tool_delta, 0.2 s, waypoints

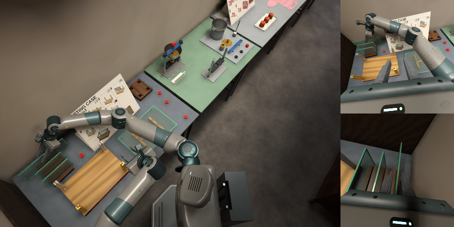R -649 1327 421, -44 77 -47, -77 -6 63, 28. L -137 1083 379, -51 71 49, 69 0 72, 45. Base. Camera 1437, 5 87 48, 100 -6 0

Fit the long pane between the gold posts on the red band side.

R500500500500500500472
